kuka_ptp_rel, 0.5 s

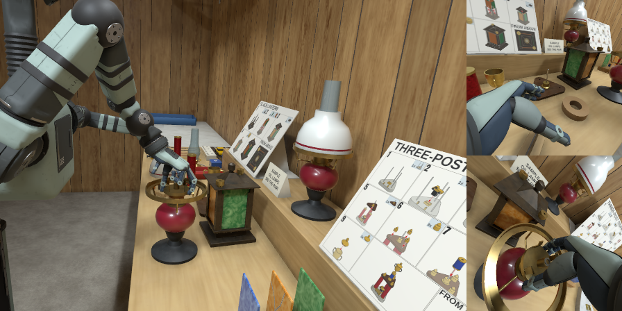R joints 147 -3 58 127 59 -4 46, 411 -41 194, 0 0 -100, 96 -28 0, 62, tips 13 1 106, 20 76 106, 4 76 105, -9 36 47. L joints 131 101 38 98 37 -41 -66, 400 363 109, -10 -81 -58, -99 13 0, 81, tips 13 10 103, 18 -89 104, 3 -90 105, -11 -90 102. Torso joints 710. Base. Camera 345 -840 502, 25 93 -25, 97 -24 8

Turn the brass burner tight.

R: PTP_REL {A1 0.08, A2 0.06, A3 -0.06, A4 -0.17, A5 -0.07, A6 -0.15, A7 -0.23}
R: GRIP(64.7)
R: SET_thumb({thumb_x -1.7, thumb_y -42.0, thumb_z 4.8})
R: SET_index({index_x 1.9, index_y 25.9, index_z 2.8})
R: SET_middle({middle_x -0.4, middle_y 23.0, middle_z 4.8})
L: PTP_REL {A1 0.02, A2 -0.08, A3 -0.09, A4 -0.03, A5 -0.11, A6 -0.01, A7 0.07}
